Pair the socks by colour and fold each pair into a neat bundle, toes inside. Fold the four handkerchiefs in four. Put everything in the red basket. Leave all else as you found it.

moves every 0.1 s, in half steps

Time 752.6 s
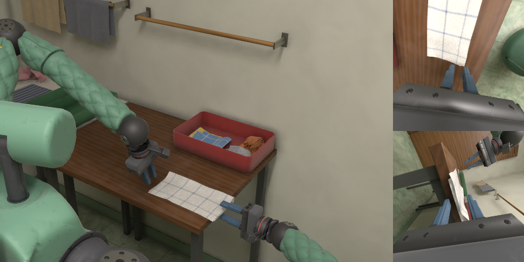C529 R518729526417500555500400500040e593690379 L462715546517595526447531421020e349610582

R489498505e502500520
R491498504
hold
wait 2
R497496500500500500493
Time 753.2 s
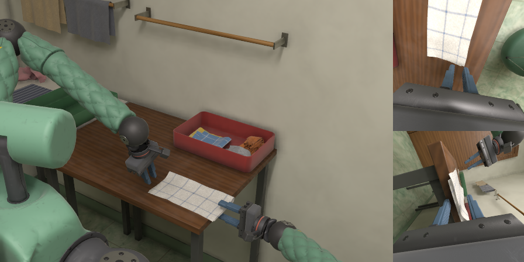C529 R517729527417500555500400500040e593690380 L462715546517595526447531421020e349610582

hold
hold
R499498498502500499493
hold
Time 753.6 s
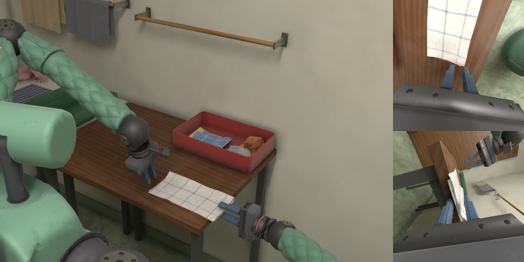C529 R517729527417500555500400500026e593690380 L462715547517595526447531421020e349610582

R497496500500500500493
R497496500
R497498500500500500493
hold
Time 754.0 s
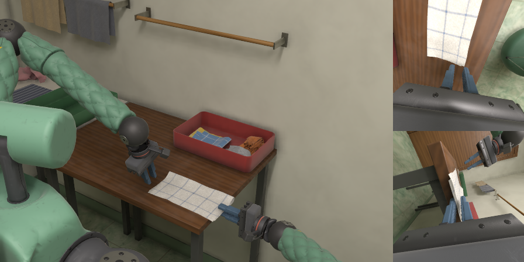C529 R517728527417500555500400500012e593690380 L462715546517595526447531421020e349610582

R498496501500500500496
hold
R497496500500500500497
hold
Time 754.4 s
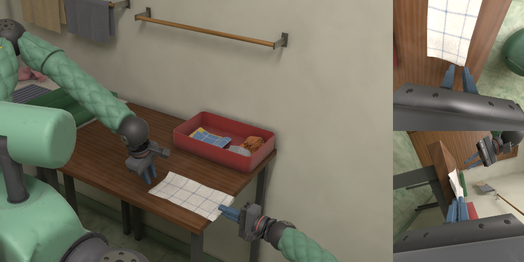C529 R517728527417500555500400500002e593690381 L462715547517595526447531421020e349610582

hold
hold
hold
R499498498500500500504
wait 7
R499492498499500498500 L491490504
R500486497 L483480510
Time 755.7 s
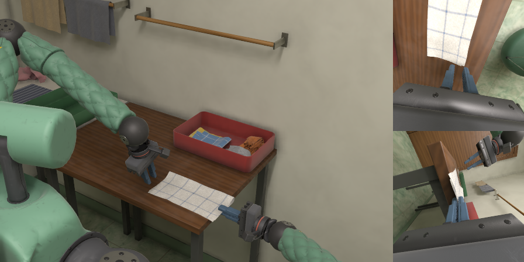C529 R517728527417500555501400500002e593690380 L462715547517595526447531421020e348610582

R500478497498500494500 L472470516
R499472498496500491500 L465464520
R497466500491500484500 L459464525
R494462502486500481500 L457466529498500501500e440506492
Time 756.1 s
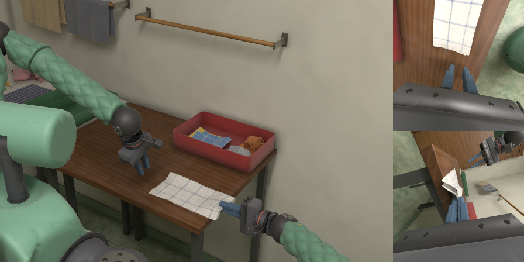C529 R518724527417507555494400504002e593685379 L455709551517595526447531421020e336611581

R491458504484500477500 L455468530
R489454505484500475500 L456468532498500501500
R487452507484498475500 L455474530
R487450507485498476500e498420531 L455474530498500501500
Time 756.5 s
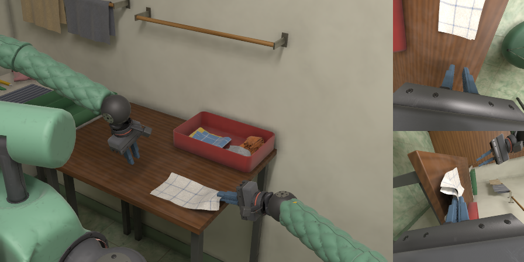C529 R516716528419524554480403513002e594671380 L448703557516596524447529420020e322613578

R487452507485500476500 L457476529e447516489
R487454507485500476500 L459478529498500501500
R486454508482500476500 L463478527498500501500
R484458509482500476500 L462484525
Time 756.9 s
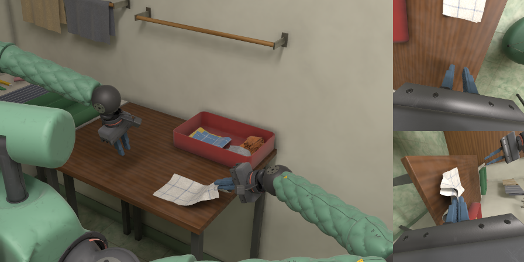C529 R514707529425543550464410523002e592653385 L439699563516596523447528420020e309617576

R479456512483500473500 L463482527500500503500
R477458512483500473500 L463482524e466514490
R477458512483500473500e475412555 L465482523498498501500e466514490
R477458512484500475500e477428554 L466484522e467518492
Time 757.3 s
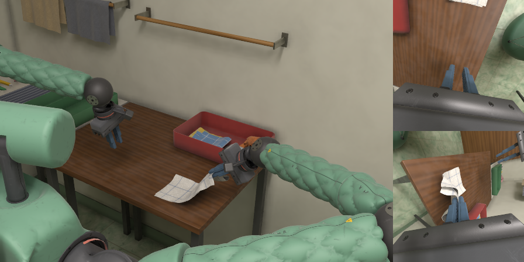C529 R510697532436564542446423535002e587632393 L431695569515596522447526419020e299621573

R476458515484500475500e472426557 L469486522498500501500
R476460515484500475500e469428559 L470486519
R475460513482500476500e469438559 L470486519
R475462513482500476500e465438560 L473488517498500501500
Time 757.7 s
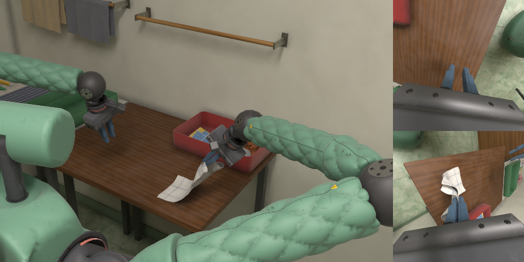C529 R506690535447578535435437543002e581617403 L425693573514597521447525419020e292625571

R477464512484498475500e457430560 L476488518
R478464511487496475500e455432557 L477488516e485528503
R478464511490488480500e461446555 L479490512e486534508
R478464511494480482500e469464552 L481492511498500501500e487532507
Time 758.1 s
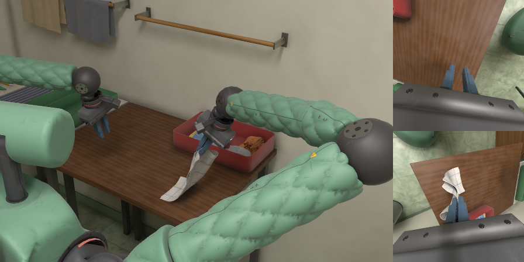C529 R501683538462589525425454547002e572603413 L420691577514597520447524419020e286631570

R481466511495476484500e473474552 L482490513e491520501
R481464511495474484500 L484490512
R479464512495476484500 L483490510
R479464512497476482500 L483490510
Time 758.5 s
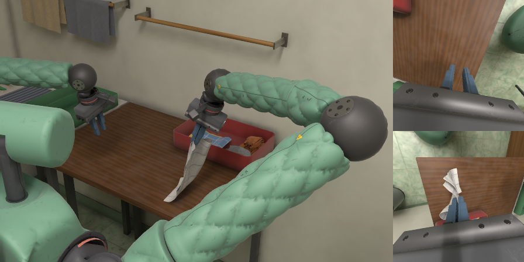C529 R496676541470594515412467533002e566597421 L416690580513597519446523419020e283635569

R481464514497476482500 L483490510498500501500
R482466513497474482500 L485492511
R483470515495476484500 L487492509
R485470513495476484500 L487492507
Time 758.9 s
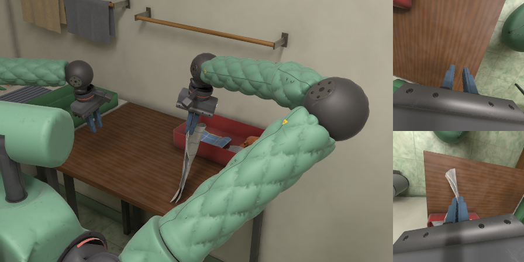C529 R493670544479597509404478519002e560592430 L413689583513597518446522419020e280637568

R488470511497476482500 L487492507500500503500
R489472508497476482500 L487494507
R491476509497476482500e464480543 L489494505
R494478509495476484500e467482539 L491494504
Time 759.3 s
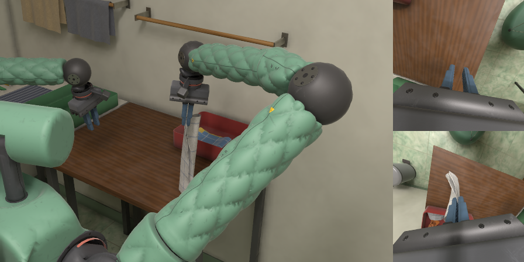C529 R490664547490599503401490503002e553587436 L410688585512598518446521419020e278639567

R496486505497484490500 L495494504
R500492500499494496500
hold
hold
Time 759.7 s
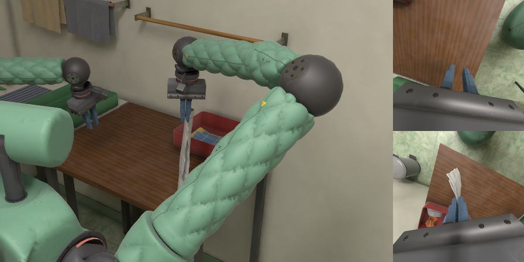C529 R489662549496600501400496494002e551585438 L409688586512598518446521419020e278639567

hold
hold
L499498496
R501498494
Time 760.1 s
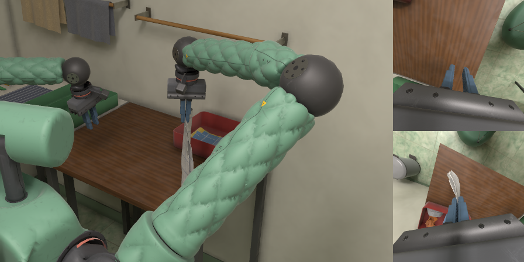C529 R489662549496600501400496494002e551585438 L409688586512598518446521419020e277639567

L502496496
hold
hold
hold
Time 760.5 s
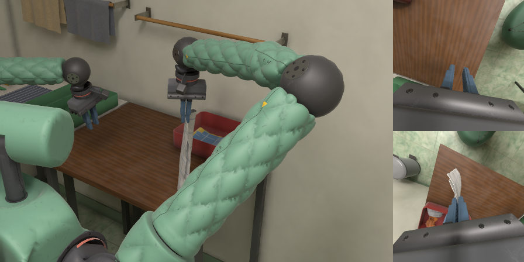C529 R489663548496600501400496494002e551585438 L409688585512598518446521419020e278639567

R500496497
hold
R502494499499496498500 L499496498
R501490502499486496500 L497496500498500501500
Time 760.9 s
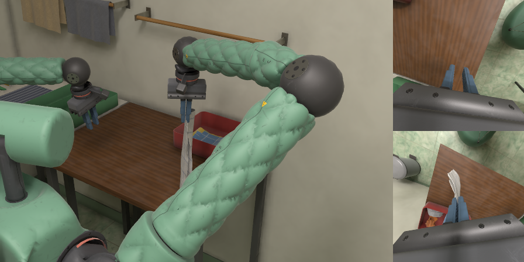C529 R489662548497600501400497493002e551585438 L409688585512598518446521419020e278639567

R498486504500478493500 L494496502
R498486504501472494500 L492496503
R499484506500470497500 L492494503
R500484507500470500500 L494494502
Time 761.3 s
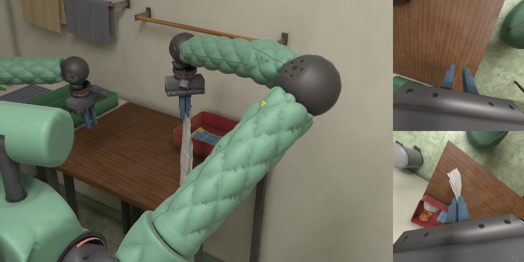C529 R489660550500600500403500475002e551586440 L408687587511598517446520418020e277640566

R502486506500470500500 L494496502500500500500
R500486507500470500500e504514522 L495496504
R500486507500472500500e501512522 L494496502
R500486507500470500500e503514525 L494496502
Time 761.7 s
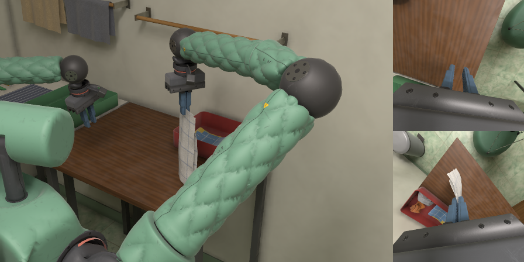C529 R489657552500600500411500455002e552589442 L407687588511598517446520418020e275641566

R500486507500470500500e506520525 L492496503498500501500
R501486509500470500500e505518524 L495494504
R503488508500470500500 L494496502
R504486509500470500500 L494496502
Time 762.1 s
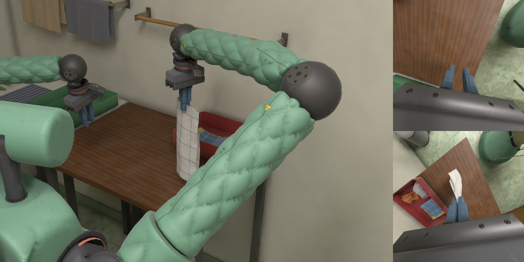C529 R489655555500600500423500436002e553591445 L405687589511598516446519418020e275642565

R504486509500470500500 L494496502
R503486510500470500500 L495496504
R503488510501470502500 L497496502
R505490511500470500500e502516523 L496496501
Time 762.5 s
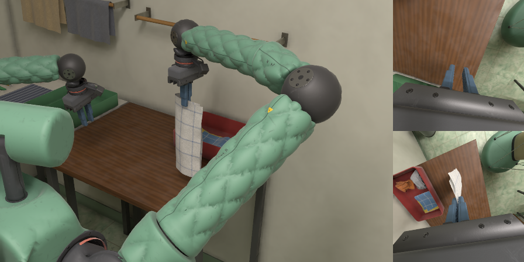C529 R490653557500600500438500421002e554595448 L404687590511598516446519418020e274643565

R507488510500470500500e499514523 L496494501
R505488511500470500500 L496494501
R505488511500470500500 L496496501498500501500
R507490513500470500500 L496496501e503492500
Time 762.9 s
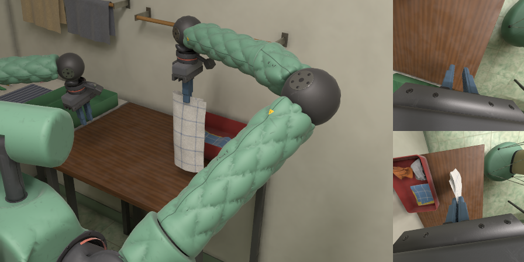C529 R491651560500600500454500411002e555597451 L403686590511598516446519418020e273643565

R507490513500470500500 L497496502e504494502
R508492511500470500500 L497496500
R508492511502470499500 L497496500
R507492513502470499500 L497496500
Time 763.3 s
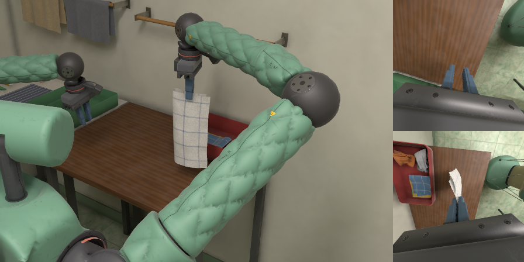C529 R493650563500600500477500403002e556600454 L402687591510598515446518418020e272643564

R507490513501470502500 L497496500
R509492513500470500500 L497496500
R509494513500470500500e496516525
R509494513500470500500 L499496498498500501500
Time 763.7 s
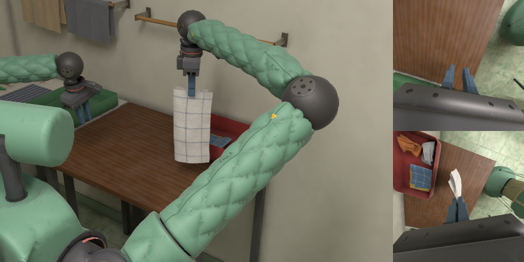C529 R494649567500600500499500400002e556603456 L402686592510598515446518418020e272644564

R511494515500470500500 L497496500
R511494515500470500500
R511496515500470500500
R512494513500470500500
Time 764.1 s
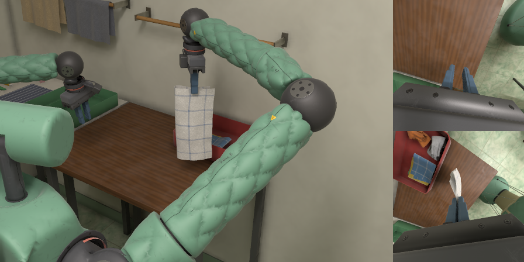C529 R496648570500600500520500402002e557606460 L401686592510598514446517418020e272644564

R511496512500472500500
R509496509500478500500
R506496505503486500500e495508516
hold
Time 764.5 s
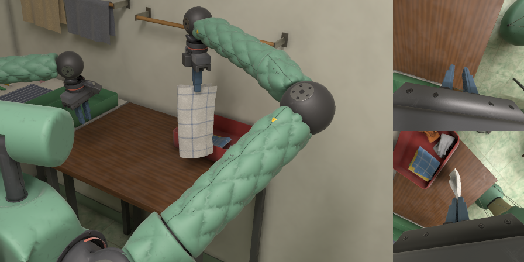C529 R498648573500600500536500407002e557608462 L401686592510598514446517418020e272644564

R500496497500498500500
hold
R500498497
hold
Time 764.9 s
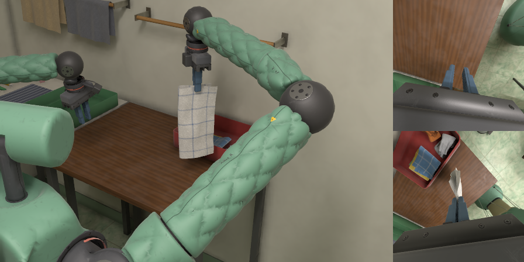C529 R498648573500600500537500407002e557608462 L401686592510598514446518418020e272644564

hold
R501498494
hold
R502496496 L502496496
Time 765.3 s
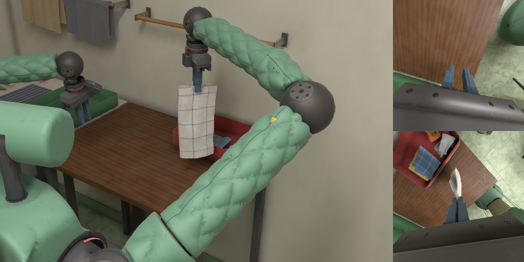C529 R498648573500600500536500407002e557608461 L401686592510598514446518418020e272644564

hold
hold
hold
hold
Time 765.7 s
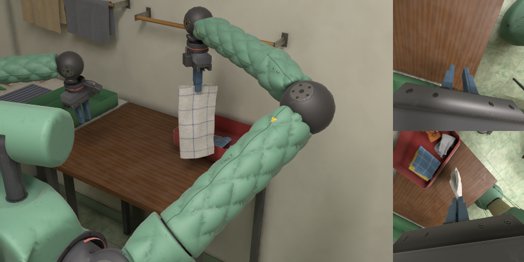C529 R498648573500600500536500407002e557608461 L402686592510598514446518418020e272644564

hold
R500496507500496500500
R500494520500490500500
R499492536500484500500
R498492546502480499500
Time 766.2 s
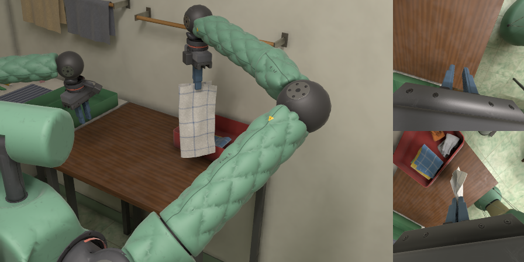C529 R498647577500600499543499409002e555609465 L402686592510598514446518418020e272644564

R499492550502480499500
R498492548500478500500
R500490547501478502500
R500492547503478500500e466512552
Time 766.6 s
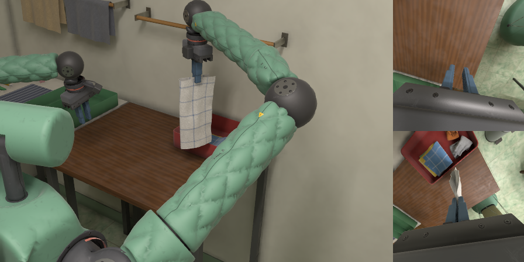C529 R498646588500600499556500417002e550611474 L402686592510598514446517418020e272644564

R500492547502478499500
R497494547502478499500
R497496547500480500500
R498496546500482500500
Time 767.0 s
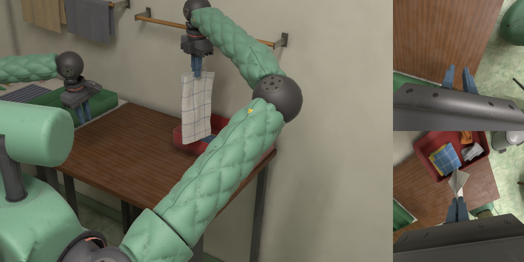C529 R497645599500600500568500426002e543613482 L401686592510598514446518418020e272644564

R498496546500484500500 L500496497
R500498547502488499500
R500498547502490499500
R497498547502490499500
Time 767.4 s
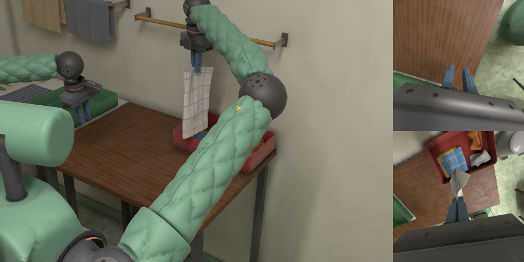C529 R497645609500600500575500433002e536615491 L401686592510598514446518418020e272644564

R498498546500488500500
R497498544500488500500
R497498544503488500500
R498498541502488499500
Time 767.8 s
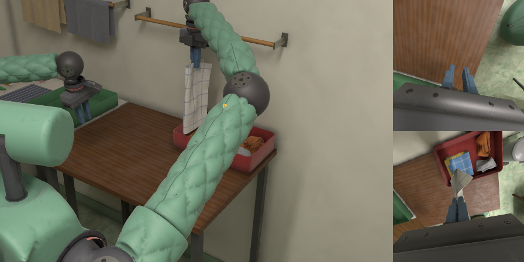C529 R496645618500600499579500439002e527618499 L401686592510598514446518418020e272644564

R497498537502490499500
R496500535500492500500
R497504534
R496508532
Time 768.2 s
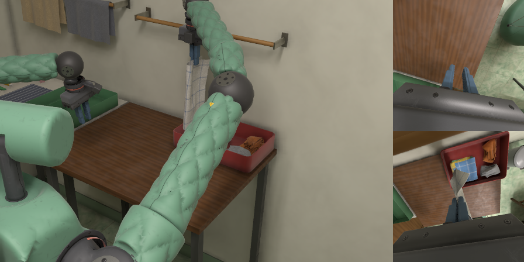C529 R495646627500600499583500444002e518621506 L401686592510598514446518418020e272643564

R494514529
R495516524
R498516514
R499516506
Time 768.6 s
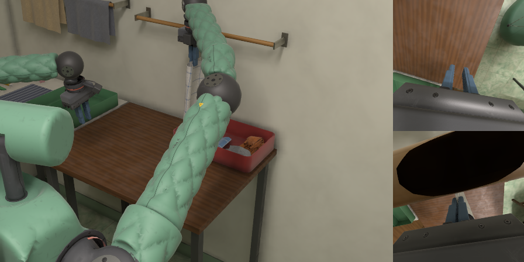C529 R494650634500600499583500444002e512624511 L401686592510598514446518418020e272643564

R500520500
R500520497
R501518494
R499512496
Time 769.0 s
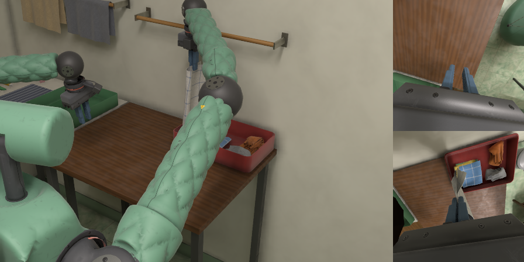C529 R494654634500600500583500444002e514626511 L402686592510598514446518418020e272643564

hold
hold
R501496494
hold
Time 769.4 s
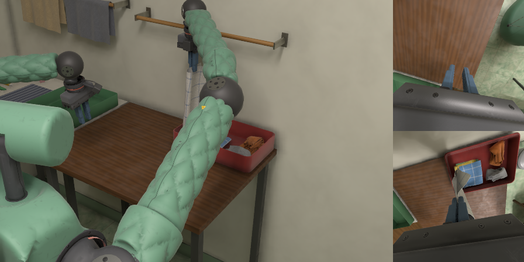C529 R494655634500600500583500444002e514626511 L401686592510598514446518418020e272643564

hold
hold
hold
hold
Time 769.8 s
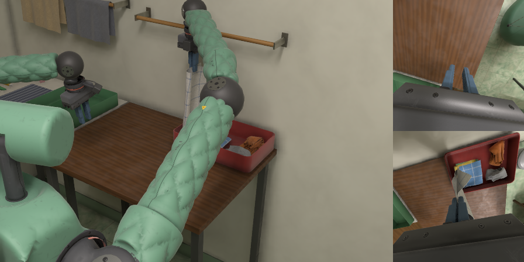C529 R494655634500600500583500444002e514626511 L401686592510598514446518418020e272643564

hold
hold
hold
hold
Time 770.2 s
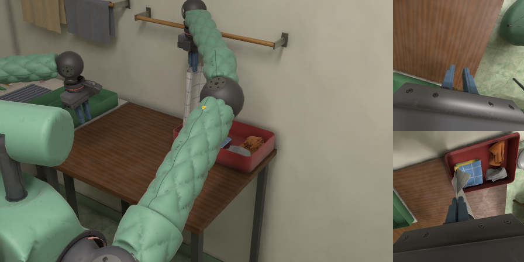C529 R494655634500600500583500444002e514626511 L401686592510598514446518418020e272643564

hold
hold
R505496494
R510494490
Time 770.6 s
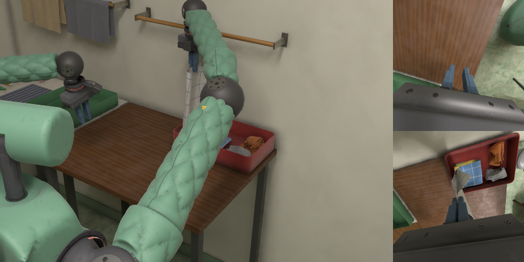C529 R495655634500600500583500444002e514626511 L401686592510598514446518418020e272643564

R517490485
R520490483
R523490481e500502500
R522492482
